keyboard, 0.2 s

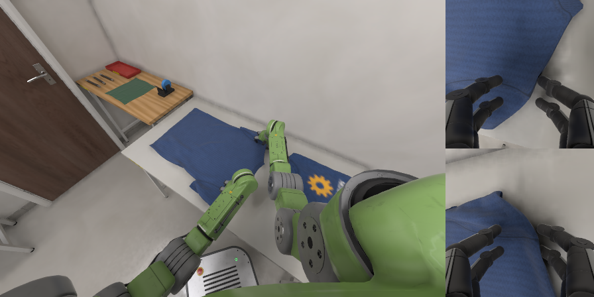R 251 752 636, 1 90 44, 82 24 -52, 50, tips 19 -33 146, 18 33 146, -18 33 146, -18 -33 147. L 42 756 303, -14 97 22, 82 24 -52, 50, tips 19 33 146, 18 -33 146, -18 -33 147, -18 33 146. Base. Head -15 52. Camera 788, 0 79 61, 100 0 0

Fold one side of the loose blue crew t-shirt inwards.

L> a2 f1 x1
